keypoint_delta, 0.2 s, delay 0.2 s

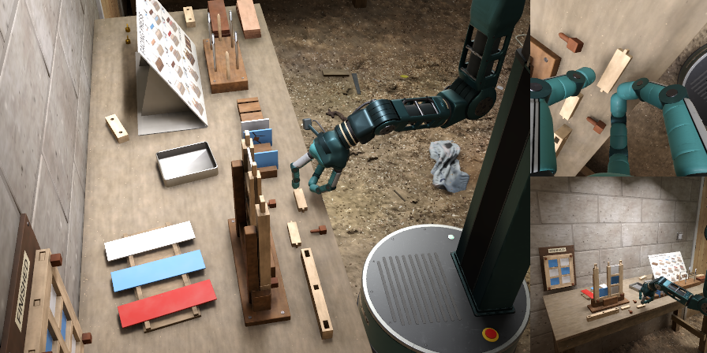R 92 1075 1077, -37 93 -5, 92 37 15, 18, tips 0 -38 152, 6 4 146, -7 4 146. Base. Camera 1926, -1 70 72, 100 2 0

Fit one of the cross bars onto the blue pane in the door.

R492533498515505501492496497t500495500i494497496m507496495 B500500500
